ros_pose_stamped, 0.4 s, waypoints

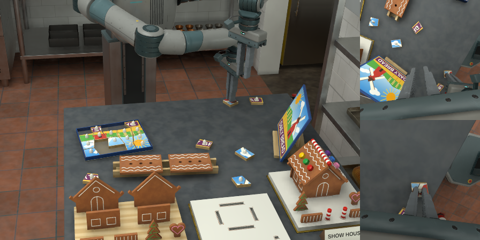R 506 219 28, 0 0 -100, -100 -8 0, 11. L 702 148 239, 0 0 -100, -94 -34 0, 22. Base. Camera 2128 -719 1048, -78 35 -52, 39 92 3
right_pose: {position: {x: 0.5065, y: 0.2193, z: 0.0276}, orientation: {x: 0.735, y: -0.678, z: 0.000, w: 0.002}}
right_gripper: {position: 0.0113}
left_pose: {position: {x: 0.7017, y: 0.1481, z: 0.2386}, orientation: {x: 0.818, y: -0.576, z: 0.001, w: 0.001}}
left_gripper: {position: 0.0220}
base: {forward: 0.0000, left: 0.0000, turn_left: 0.000}

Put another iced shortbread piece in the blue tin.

right_pose: {position: {x: 0.5109, y: 0.1966, z: 0.0646}, orientation: {x: 0.729, y: -0.684, z: 0.000, w: 0.002}}
right_gripper: {position: 0.0094}
left_pose: {position: {x: 0.7015, y: 0.1479, z: 0.2381}, orientation: {x: 0.818, y: -0.576, z: 0.001, w: 0.001}}
